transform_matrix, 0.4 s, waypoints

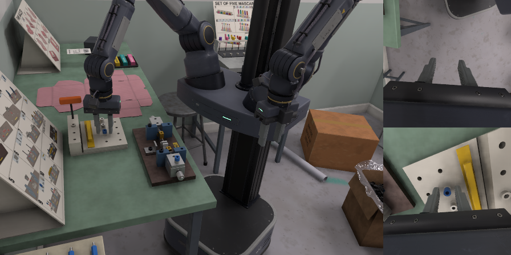R 500 -214 44, 0 0 -100, 72 -70 0, 30. L 282 275 147, 0 0 -100, -93 37 0, 44. Base. Camera 1020 579 633, -67 -53 -52, -66 75 7
right matrix: 0.696 0.718 0.000 0.500 0.718 -0.696 0.001 -0.214 0.001 -0.001 -1.000 0.044; gripper: 0.030
left matrix: -0.370 -0.929 -0.001 0.282 -0.929 0.370 0.001 0.275 0.000 0.001 -1.000 0.147; gripper: 0.044
base: 0.000 0.000 0.000

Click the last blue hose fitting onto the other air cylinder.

right matrix: 0.697 0.717 0.002 0.499 0.717 -0.697 0.002 -0.215 0.003 0.000 -1.000 0.041; gripper: 0.000
left matrix: -0.370 -0.929 -0.001 0.282 -0.929 0.370 0.000 0.275 0.000 0.001 -1.000 0.147
